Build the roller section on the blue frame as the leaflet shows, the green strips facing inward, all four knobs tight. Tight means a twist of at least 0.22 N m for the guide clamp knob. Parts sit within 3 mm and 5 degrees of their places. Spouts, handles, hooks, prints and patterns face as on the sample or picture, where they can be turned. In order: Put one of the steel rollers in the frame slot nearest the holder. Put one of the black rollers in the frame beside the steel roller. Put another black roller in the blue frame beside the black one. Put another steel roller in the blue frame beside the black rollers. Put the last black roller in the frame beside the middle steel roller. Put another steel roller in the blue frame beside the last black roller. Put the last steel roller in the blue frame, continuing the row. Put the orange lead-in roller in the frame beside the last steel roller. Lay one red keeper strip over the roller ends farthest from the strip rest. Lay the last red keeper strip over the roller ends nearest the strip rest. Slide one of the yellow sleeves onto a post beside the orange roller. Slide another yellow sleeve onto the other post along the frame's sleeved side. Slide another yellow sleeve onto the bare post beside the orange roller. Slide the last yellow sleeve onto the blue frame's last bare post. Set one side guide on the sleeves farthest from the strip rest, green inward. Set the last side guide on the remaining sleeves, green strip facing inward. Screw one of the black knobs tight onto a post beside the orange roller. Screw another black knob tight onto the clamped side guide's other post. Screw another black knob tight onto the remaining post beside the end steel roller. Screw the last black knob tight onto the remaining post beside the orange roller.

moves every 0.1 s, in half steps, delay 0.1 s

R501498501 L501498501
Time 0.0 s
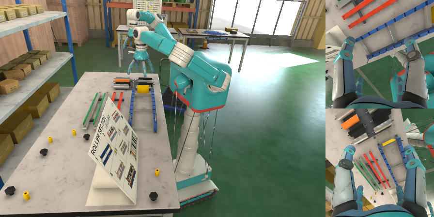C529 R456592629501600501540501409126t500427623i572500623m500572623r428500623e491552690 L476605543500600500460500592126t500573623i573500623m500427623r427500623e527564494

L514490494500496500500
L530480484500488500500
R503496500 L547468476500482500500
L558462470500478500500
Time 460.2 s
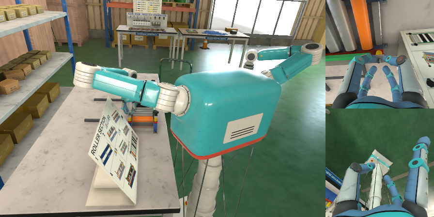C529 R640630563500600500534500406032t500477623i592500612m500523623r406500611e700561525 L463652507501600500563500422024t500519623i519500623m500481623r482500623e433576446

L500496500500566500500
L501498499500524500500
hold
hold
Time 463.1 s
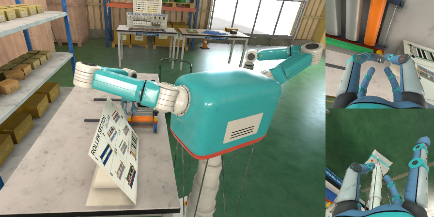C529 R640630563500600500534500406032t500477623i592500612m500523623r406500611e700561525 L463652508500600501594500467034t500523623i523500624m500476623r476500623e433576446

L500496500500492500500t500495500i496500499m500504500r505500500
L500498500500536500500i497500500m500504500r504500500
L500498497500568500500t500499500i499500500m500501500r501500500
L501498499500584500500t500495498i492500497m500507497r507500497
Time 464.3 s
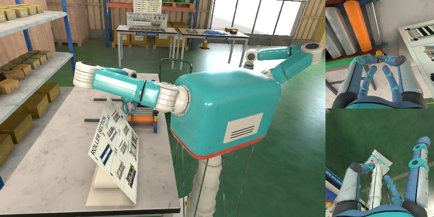C529 R640630563500600500534500406032t500477623i592500612m500523623r406500611e700561525 L463652507501600500554500416022t500518623i517500623m500482623r483500623e433576446

L500498500501580501500
L500498500500550500500
L500498500500518500500
hold
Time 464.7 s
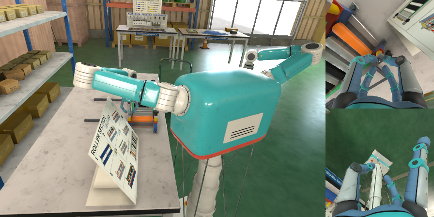C529 R640630563500600500534500406032t500477623i592500612m500523623r406500611e699561525 L463652508501600500511500401022t500518623i517500623m500482623r483500623e433576446

L501496499500500500500
Lt500504500i505500500m500496500r495500500
L501498499500498500500t500509500i509500500m500491500r491500500
L501498499500496500500
L501498499500496500500i506500500
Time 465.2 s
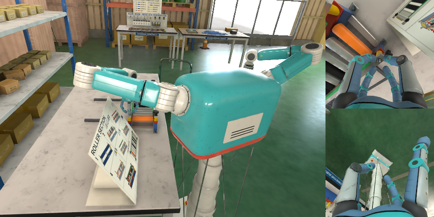C529 R640630563500600500534500406032t500477623i592500612m500523623r406500611e699561525 L463652508501600500511500401028t500521623i521500623m500479623r479500623e433576446

L499498499500488500500
L499498499500452500500e501494501
L500498500500416500500r499500500
L501496499500398500500
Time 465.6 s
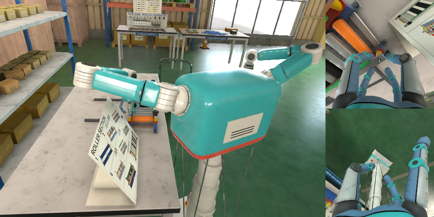C529 R640630563500600500534500406032t500477623i592500612m500523623r406500611e699561525 L463652508501600500527500404039t500526623i526500623m500473623r474500623e433576446

L501498499499394499500
L501498499499392499500e500496500
L500498500500394500500
L500496500500394500500
